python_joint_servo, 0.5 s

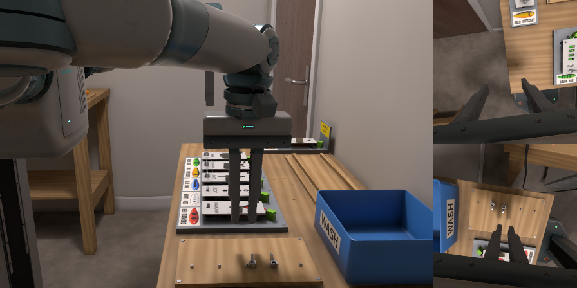R joints 117 62 -117 122 -80 81 -34, 492 -345 65, 0 1 -100, -100 -1 0, 16. L joints 93 63 -73 128 104 -105 68, 449 324 135, 0 0 -100, 2 -100 0, 80. Torso joints 623. Base. Camera 427 -909 350, 4 96 -28, 100 -4 0
right.servo_j([2.048, 1.087, -2.044, 2.129, -1.404, 1.416, -0.600])
right.gripper.move(0.016)
left.servo_j([1.623, 1.105, -1.268, 2.235, 1.811, -1.830, 1.184])
left.gripper.move(0.080)
torso.move(0.623)
base.move(0.000, 0.000, 0.000)

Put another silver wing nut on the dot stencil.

right.servo_j([2.018, 1.161, -2.075, 2.068, -1.465, 1.409, -0.737])
left.servo_j([1.624, 1.104, -1.268, 2.234, 1.812, -1.832, 1.184])
